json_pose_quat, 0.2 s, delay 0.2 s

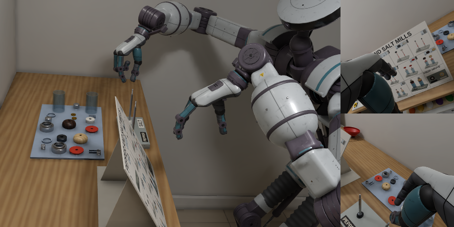R 663 -294 218, -5 24 -97, 98 21 0, 7, tips 22 39 153, 23 77 155, 9 55 92. L 562 211 252, 0 0 -100, -100 0 0, 119, tips 22 14 152, 30 -130 154, 6 -130 154. Base. Camera 1065 1231 809, -33 -85 -42, -94 30 13
{"right": {"position": [0.663, -0.294, 0.218], "rotation": [0.094, -0.625, -0.771, -0.076], "gripper": 0.007, "thumb": [0.022, 0.039, 0.153], "index": [0.023, 0.077, 0.155], "middle": [0.009, 0.055, 0.092]}, "left": {"position": [0.562, 0.211, 0.252], "rotation": [0.000, -0.707, 0.707, 0.000], "gripper": 0.119, "thumb": [0.022, 0.014, 0.152], "index": [0.030, -0.130, 0.154], "middle": [0.006, -0.130, 0.154]}, "base": [0.000, 0.000, 0.000]}

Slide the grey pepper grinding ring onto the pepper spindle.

{"right": {"position": [0.677, -0.292, 0.204], "rotation": [0.095, -0.625, -0.771, -0.076], "middle": [0.009, 0.054, 0.093]}, "left": {"position": [0.563, 0.211, 0.252]}}
